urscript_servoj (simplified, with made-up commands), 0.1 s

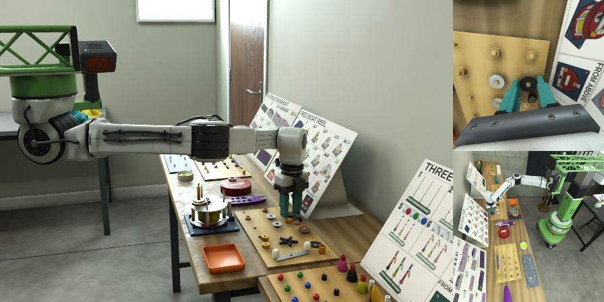R joints 29 90 -102 72 94 -78 125, 979 -1 28, 0 0 -100, 99 15 0, 36. Torso joints 324. Base. Camera 372 -1070 564, 34 90 -27, 94 -35 -1
servoj([0.5062, 1.5687, -1.7822, 1.2644, 1.6339, -1.3635, 2.1737])
rq_move(158)
set_torso([0.324])
set_base([0.000, 0.000, 0.0000])

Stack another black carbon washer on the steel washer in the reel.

servoj([0.5052, 1.5676, -1.7824, 1.2621, 1.6335, -1.3634, 2.1726])
rq_move(254)
set_base([0.000, 0.000, 0.0001])
